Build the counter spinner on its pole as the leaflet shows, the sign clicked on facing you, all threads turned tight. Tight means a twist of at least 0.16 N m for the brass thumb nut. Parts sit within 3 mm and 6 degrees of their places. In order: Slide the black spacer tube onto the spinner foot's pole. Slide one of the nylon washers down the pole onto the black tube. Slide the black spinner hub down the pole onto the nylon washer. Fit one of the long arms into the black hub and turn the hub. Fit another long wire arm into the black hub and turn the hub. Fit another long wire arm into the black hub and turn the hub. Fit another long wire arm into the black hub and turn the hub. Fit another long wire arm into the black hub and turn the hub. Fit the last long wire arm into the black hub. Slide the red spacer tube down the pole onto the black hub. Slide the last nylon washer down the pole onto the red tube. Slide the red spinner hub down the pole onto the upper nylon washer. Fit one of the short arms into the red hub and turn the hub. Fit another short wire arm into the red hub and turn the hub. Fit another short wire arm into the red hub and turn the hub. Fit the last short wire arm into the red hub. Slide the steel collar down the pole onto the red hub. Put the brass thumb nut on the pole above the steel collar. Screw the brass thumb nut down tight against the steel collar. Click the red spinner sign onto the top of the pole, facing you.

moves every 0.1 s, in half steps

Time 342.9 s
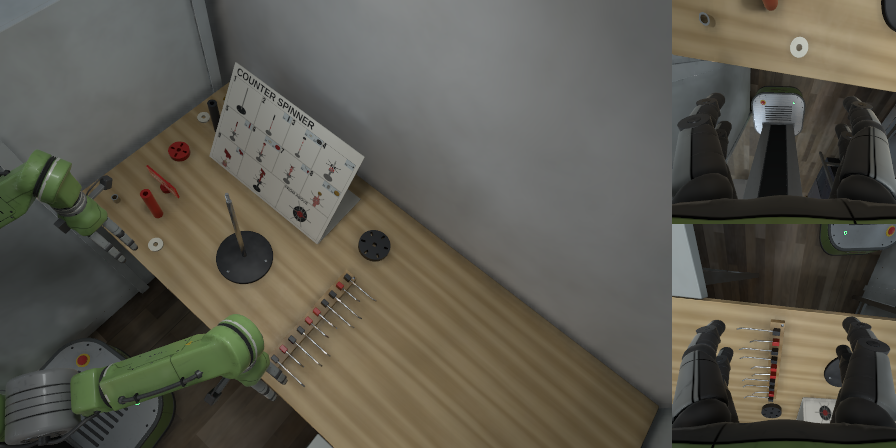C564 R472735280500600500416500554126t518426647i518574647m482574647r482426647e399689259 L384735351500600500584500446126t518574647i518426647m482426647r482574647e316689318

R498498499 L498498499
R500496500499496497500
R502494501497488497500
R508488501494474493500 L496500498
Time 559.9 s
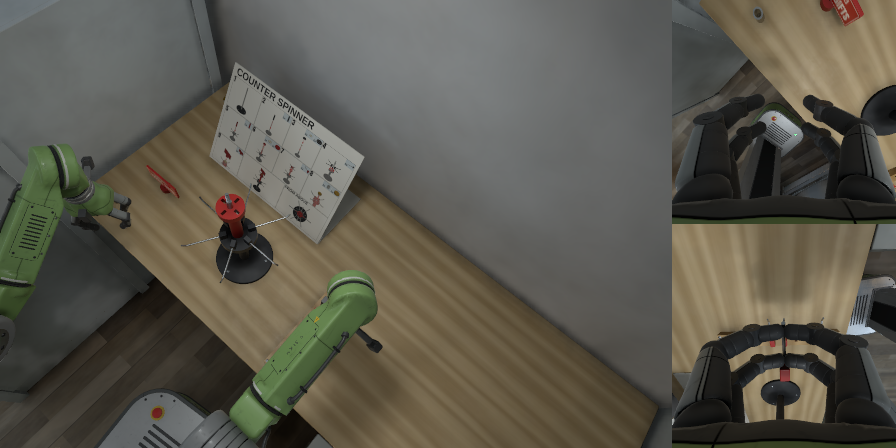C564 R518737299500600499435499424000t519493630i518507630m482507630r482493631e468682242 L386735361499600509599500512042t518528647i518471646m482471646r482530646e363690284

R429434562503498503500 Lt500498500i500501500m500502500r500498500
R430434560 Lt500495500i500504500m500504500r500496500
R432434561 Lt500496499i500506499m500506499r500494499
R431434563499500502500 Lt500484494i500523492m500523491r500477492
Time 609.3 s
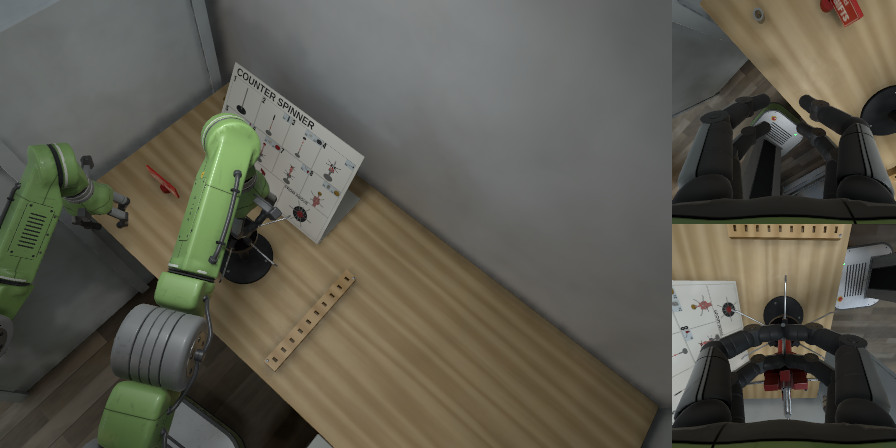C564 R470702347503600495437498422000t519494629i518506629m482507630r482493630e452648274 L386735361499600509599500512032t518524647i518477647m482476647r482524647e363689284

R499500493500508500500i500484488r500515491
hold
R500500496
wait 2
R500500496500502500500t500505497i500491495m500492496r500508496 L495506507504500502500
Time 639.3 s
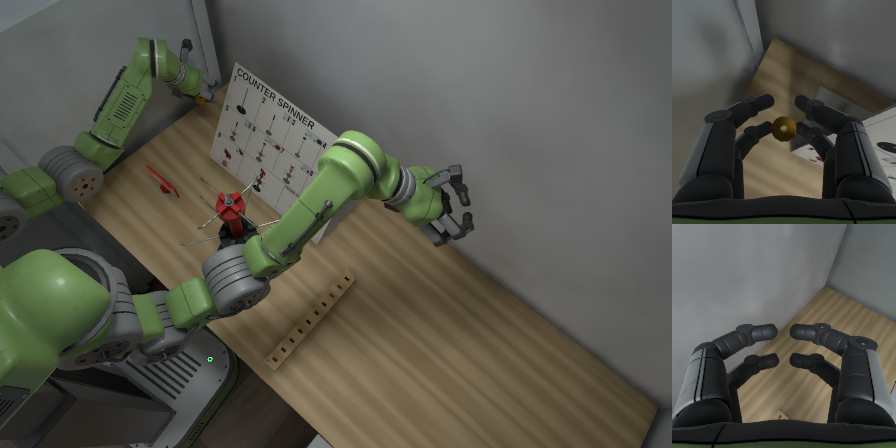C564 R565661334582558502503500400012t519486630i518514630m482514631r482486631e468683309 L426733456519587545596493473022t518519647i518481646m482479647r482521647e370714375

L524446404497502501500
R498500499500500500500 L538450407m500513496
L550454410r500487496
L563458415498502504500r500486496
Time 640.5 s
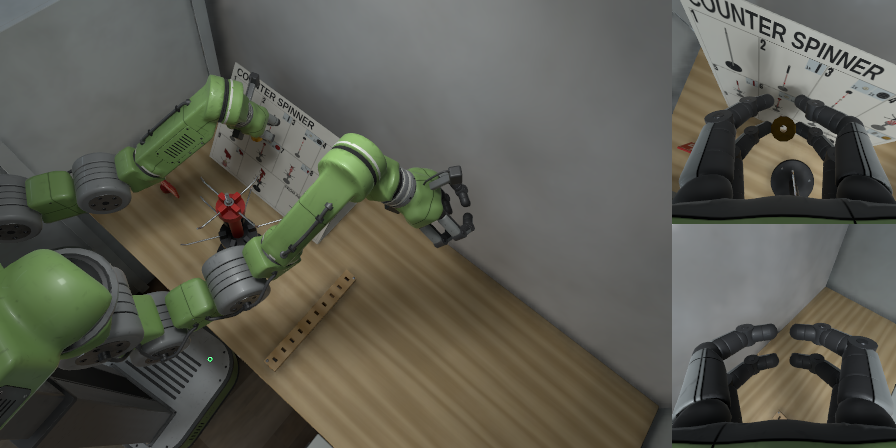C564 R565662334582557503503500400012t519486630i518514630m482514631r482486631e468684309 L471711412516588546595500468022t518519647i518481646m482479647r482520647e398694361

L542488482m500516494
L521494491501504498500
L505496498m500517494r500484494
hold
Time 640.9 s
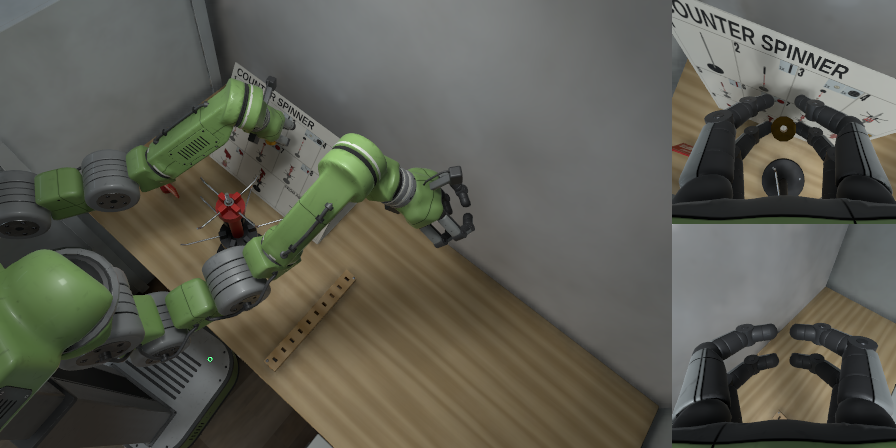C564 R565662334582557503503500400012t519486630i518514630m482514631r482486631e468684309 L478709410517587546594500466022t518519647i518481646m482479647r482520647e402691360

hold
Lm500517494
Lr500483494
Lm500518493
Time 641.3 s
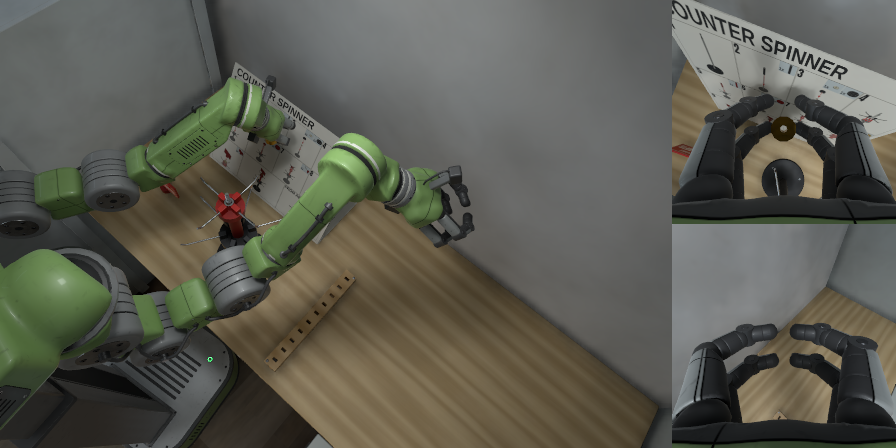C564 R565662334582558503503500400012t519486630i518514630m482514631r482486631e468684309 L478709410517587546594500466022t518519647i518481646m482479647r482520647e402691360

R496494500
R495492502
hold
Lm500519493r500482494
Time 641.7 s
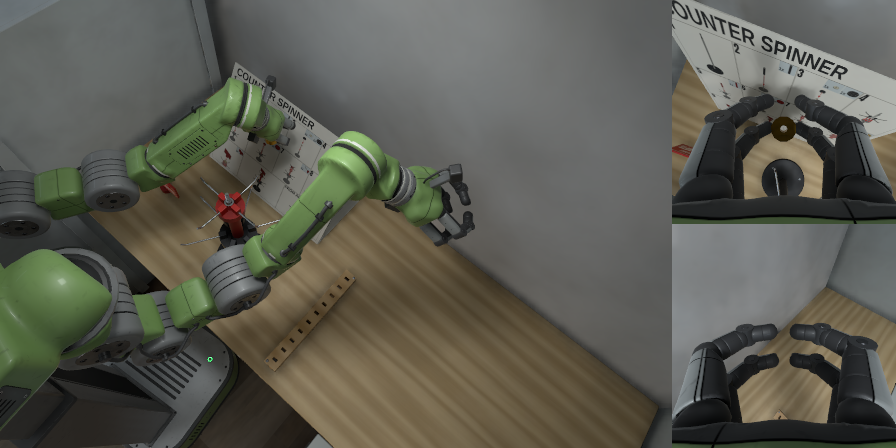C564 R565661335582558503503500400012t519486630i518514630m482514631r482486631e468683310 L478709410517587546594500465022t518519647i518481646m482480647r482520647e402691360

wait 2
R496492498 L496492498r500482493
R496480498e500482500 L496478498e504482502
R496464498e502468501 L496464500m500520492r500481493e504468502
R494450498e504458502 L496452498e504456502
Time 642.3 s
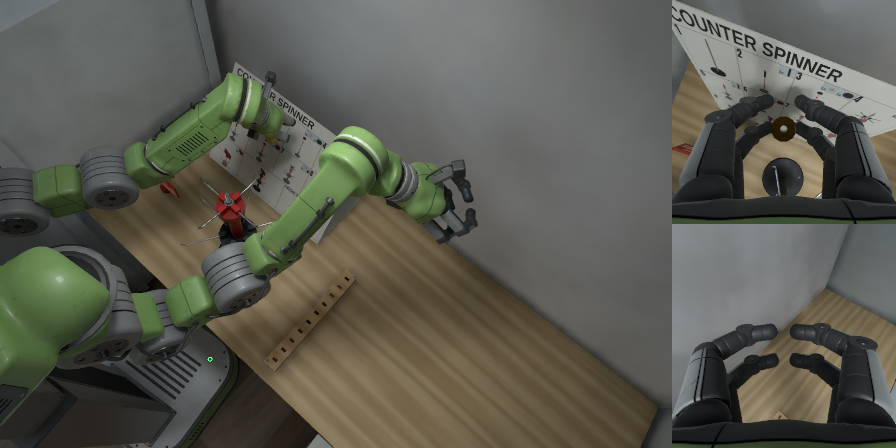C564 R565659335582558503503500400012t519486630i518514630m482514631r482486631e468680310 L478706410517587546594500465022t518519647i518481646m482480647r482520647e402687360

R494448498e504454502 L494450498e504454502
R496452500e502456501 L496452498e504454502
R496456500e502458501 L496456500e504454502
R496458500e502458501 L496458500m500521492r500480493e502456501
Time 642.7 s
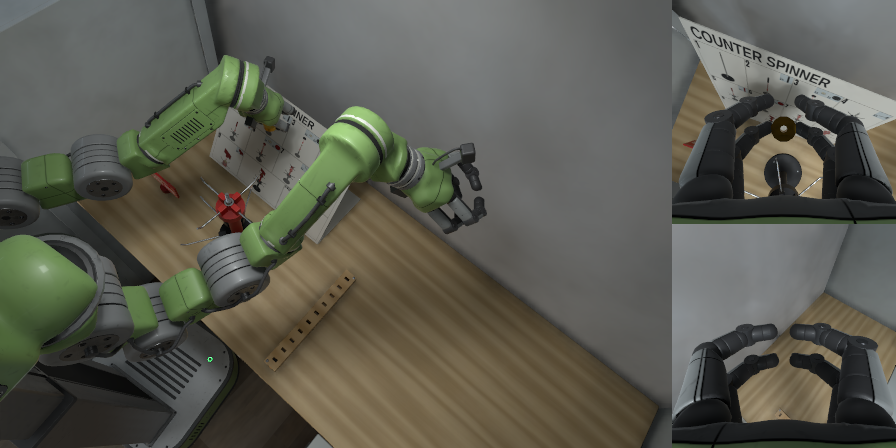C564 R564647335582557503503500400012t519486630i518514630m482514631r482486631e469670310 L478695410517587546594500465022t518519647i518481646m482480647r482520647e402678360

R496454498e502456501 L496454498e502454501
R496454498e502456501 L496454498r500480492e504454502
R496454498e502456501 L496454498e504456502
R496456498e502458501 L496458498e504458502
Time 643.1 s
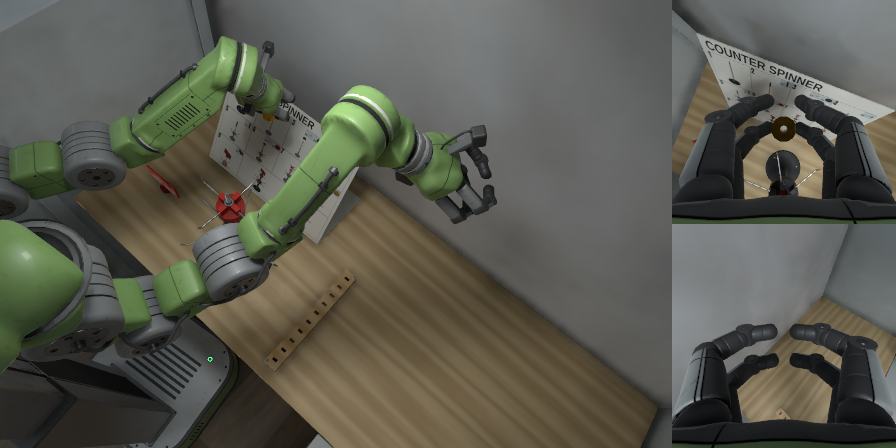C564 R565638335582558503503500400012t519486630i518514630m482514631r482486631e469661310 L478686410517587546594500465022t518519647i518481646m482480647r482520647e402668360

R496458498e502460501 L496458498e502458501
R496464500e500466500 L496464498m500522491r500479492e502462501
R496478500e498478499 L496478498e499472502
Le500486500
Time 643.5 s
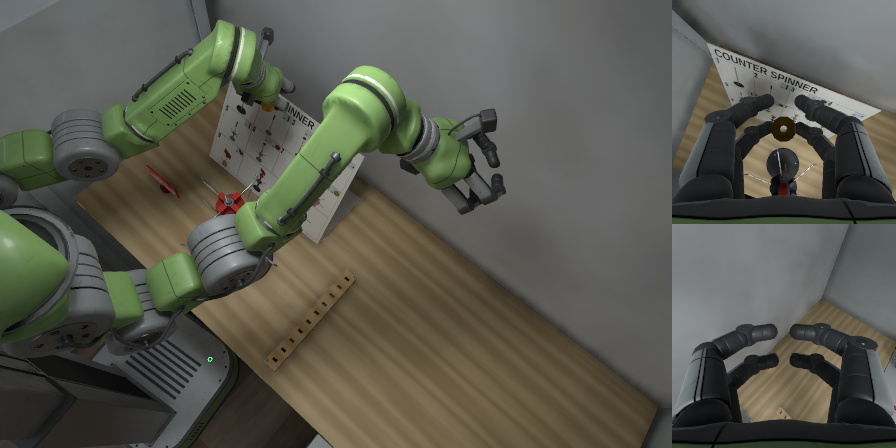C564 R565631335582557503504500400012t519486630i518514630m482514631r482486631e468654310 L478679410517587546594500466022t518519647i518481646m482480647r482520647e402661360

hold
R496498498
Lm500523491
hold
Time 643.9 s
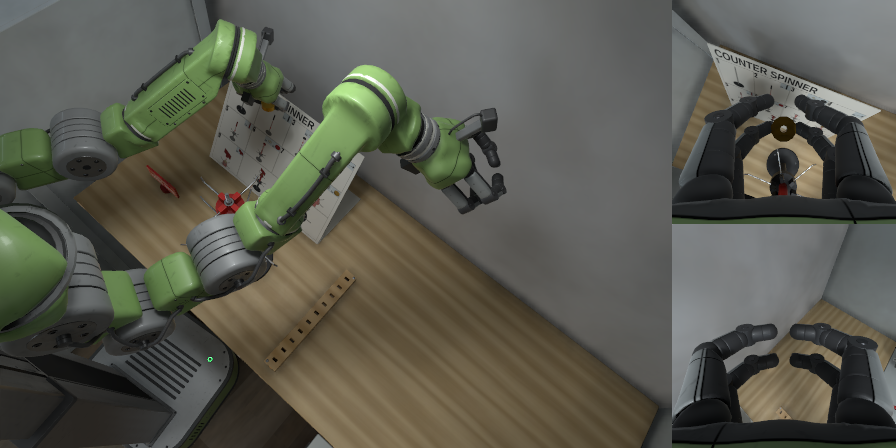C564 R565631335582558503503500400012t519486630i518514630m482514631r482486631e468653310 L478680410517587545594500466022t518519647i518481646m482480647r482520647e402661360

Lr500478491
B497500500
B488498500
Lm500524491 B473496500
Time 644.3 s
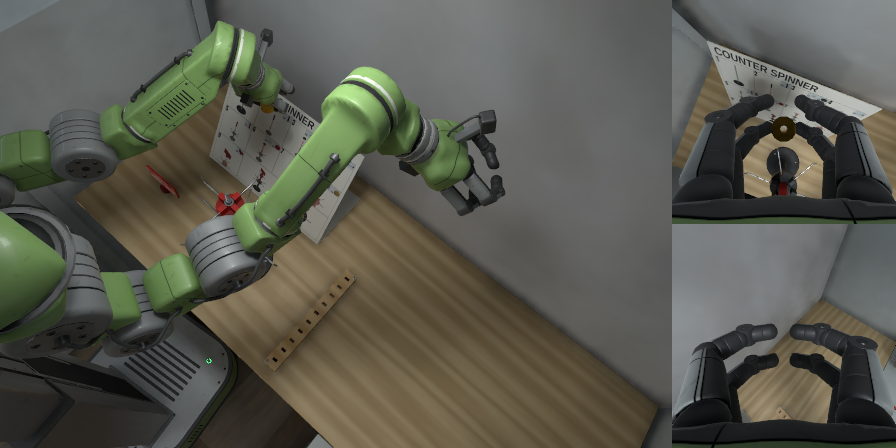C564 R564632333582558502503499400012t519486630i518514630m482514631r482486631e467653308 L477680409517588545594500466022t518519647i518481646m482480647r482520647e401661358

B459494500
Lm500524490 B448492500
Lr500477491 B442491499
B440491499
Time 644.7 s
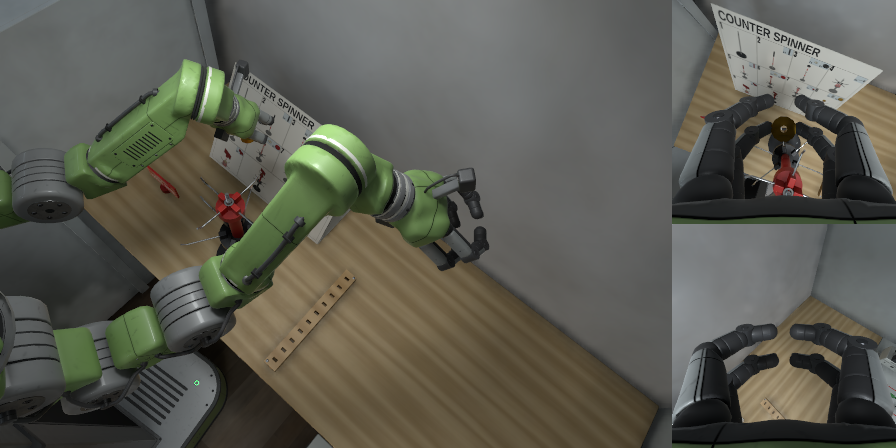C564 R555631313582557503503500400012t519486630i518514630m482514631r482486631e459654288 L469679389517587546594500465022t518519647i518481646m482480647r482520647e392661339

B443491500
B450492500
B461494500
B475497500
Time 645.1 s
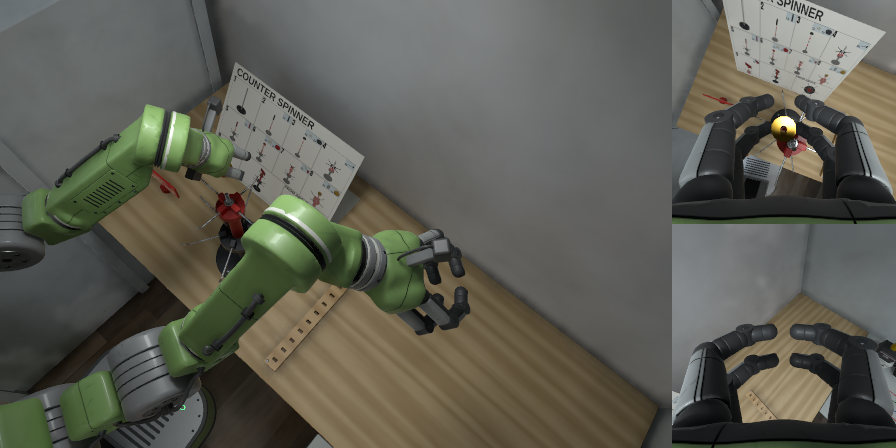C564 R545631291582557503503500400012t519486630i518514630m482514631r482486631e450653269 L459679367517587546594500465022t518519647i518481646m482480647r482520647e384661320

Lm500525489r500476490 B489499500
hold
hold
hold
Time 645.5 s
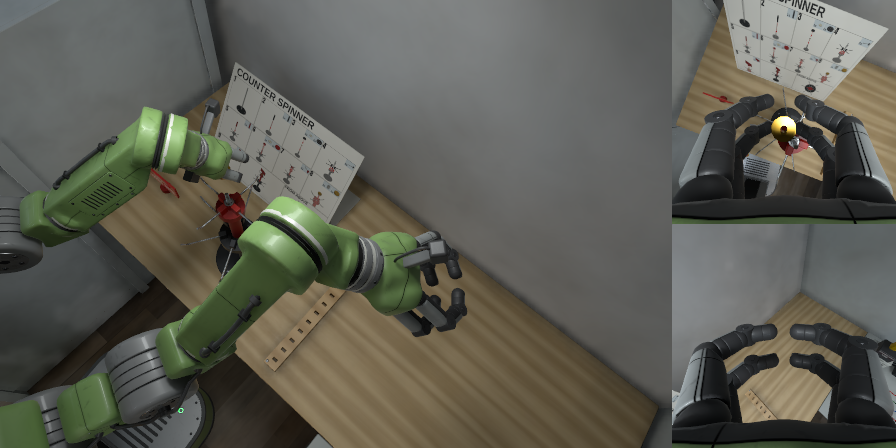C564 R545631292582558503503500400012t519486630i518514630m482514631r482486631e449653267 L459680368517587545594500465022t518519647i518481646m482480647r482520647e383661318

hold
hold
hold
Lm500526489r500475490
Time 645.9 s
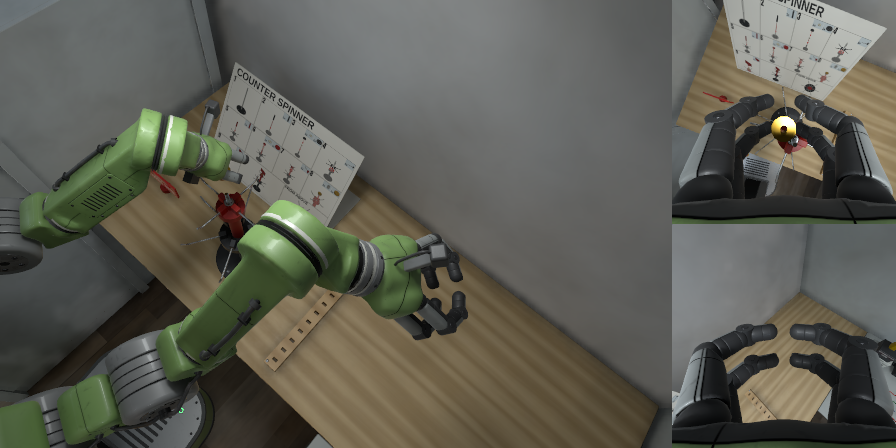C564 R545631291582557503503500400012t519486630i518514630m482514631r482486631e449653266 L459679367517587546594500465022t518519647i518481646m482480647r482520647e383661317

hold
hold
hold
L496498498
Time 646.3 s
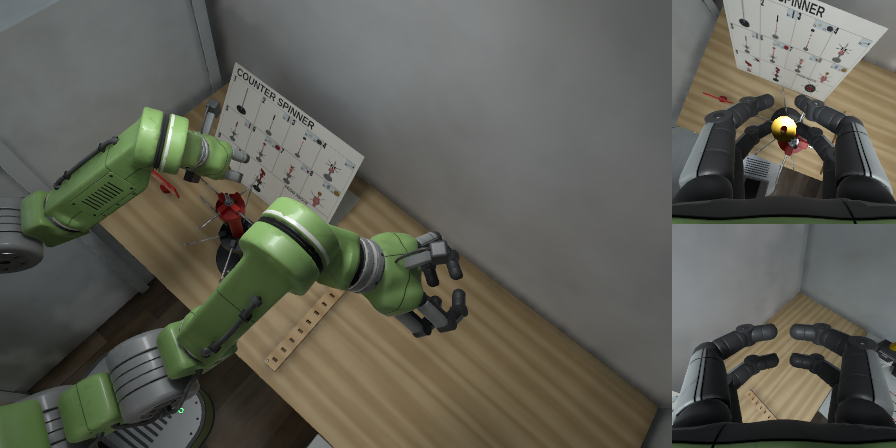C564 R545632292582558503503500400012t519486630i518514630m482514631r482486631e449653267 L459680368517587545594500465022t518519647i518481646m482480647r482520647e383661317

Lm500526488
Lr500474489
hold
hold
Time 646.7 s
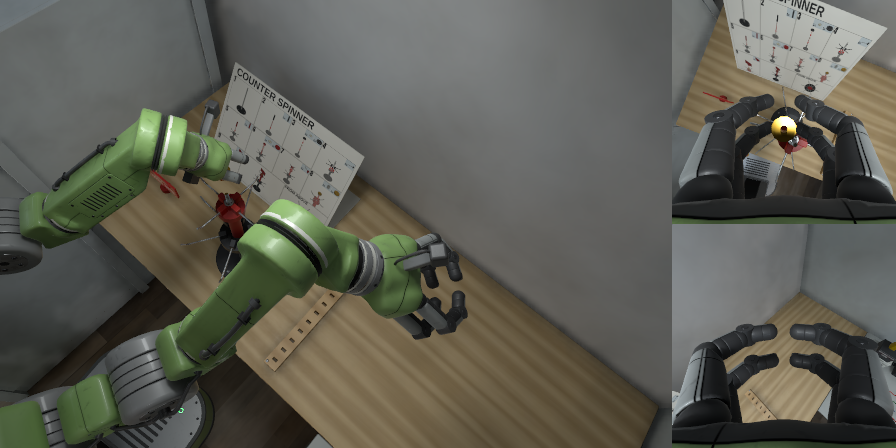C564 R545631291582557503503500400012t519486630i518514630m482514631r482486631e449653267 L459679367517587546594500465022t518519647i518481646m482480647r482520647e383661317

hold
hold
Lm500527488
Lr500473489
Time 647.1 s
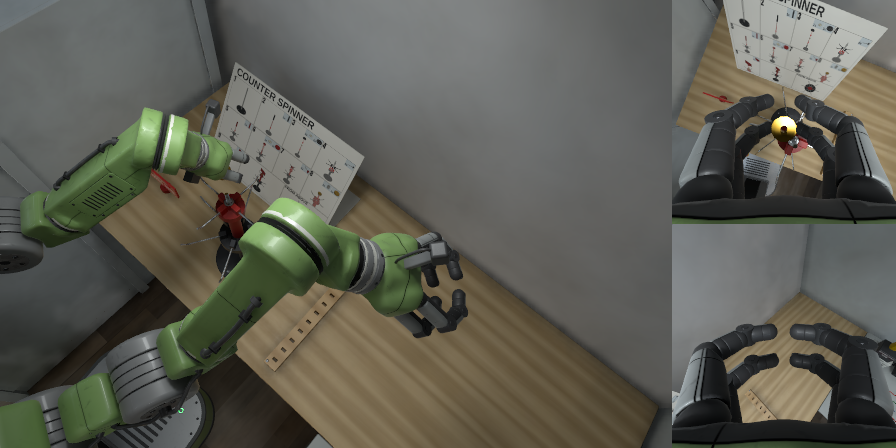C564 R545631292582558503503500400012t519486630i518514630m482514631r482486631e449653267 L459679367517587545594500465022t518519647i518481646m482480647r482520647e383661317

hold
L497498490
L499500480
L503502471r500473488
